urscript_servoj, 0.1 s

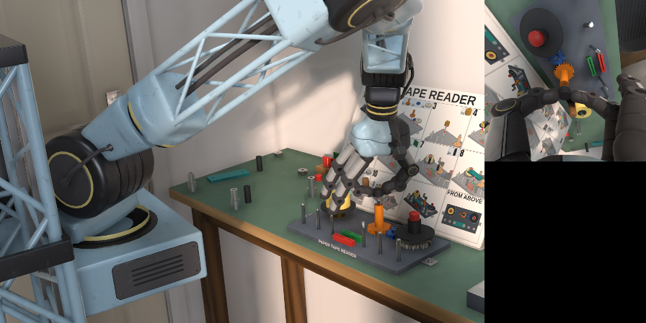R joints 57 56 74 119 -59 54 -112, 625 17 94, 3 16 -99, -94 33 2, 18, tips 0 -22 157, 30 101 174, 0 19 160, -30 100 173. Torso joints 459. Base. Camera -196 -1006 621, 43 85 -32, 87 -48 -9
servoj([0.9875, 0.9792, 1.2951, 2.0812, -1.0365, 0.9350, -1.9557])
rq_move(225)
set_thumb([0.000, -0.022, 0.157])
set_index([0.030, 0.101, 0.174])
set_middle([0.000, 0.019, 0.160])
set_ring([-0.030, 0.100, 0.173])
set_torso([0.459])
set_base([0.000, 0.000, 0.0000])

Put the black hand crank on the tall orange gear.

servoj([0.9951, 0.9970, 1.2989, 2.0730, -1.0271, 0.9392, -1.9808])
rq_move(250)
set_thumb([0.000, -0.020, 0.156])
set_index([0.030, 0.100, 0.174])
set_middle([0.000, 0.015, 0.158])
set_ring([-0.030, 0.100, 0.174])
set_base([0.000, 0.000, -0.0004])
